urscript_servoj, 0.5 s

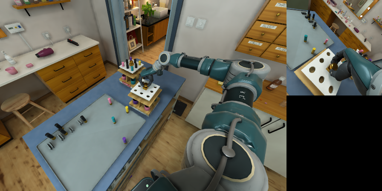R joints 80 83 -91 90 113 -48 -37, 544 -403 219, -4 4 -100, 82 57 -1, 20, tips 14 30 123, 23 62 125, 6 67 124, -9 40 59, -21 39 54. Torso joints 854. Base. Head -39 48. Camera 157 -57 713, 50 -42 -76, -63 -78 1
servoj([1.3969, 1.4439, -1.5805, 1.5786, 1.9641, -0.8384, -0.6520])
rq_move(203)
set_thumb([0.014, 0.030, 0.123])
set_index([0.023, 0.062, 0.125])
set_middle([0.006, 0.067, 0.124])
set_ring([-0.009, 0.040, 0.059])
set_little([-0.021, 0.039, 0.054])
set_torso([0.854])
set_base([0.000, 0.000, 0.0000])
set_head([-0.6833, 0.8368])

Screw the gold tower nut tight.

servoj([1.4346, 1.4893, -1.6336, 1.8427, 1.1633, -0.8209, 0.6609])
rq_move(242)
set_thumb([0.017, 0.045, 0.119])
set_index([0.023, 0.057, 0.122])
set_middle([0.006, 0.057, 0.121])
set_ring([-0.010, 0.041, 0.057])
set_little([-0.021, 0.040, 0.052])
set_base([0.000, 0.000, 0.0006])
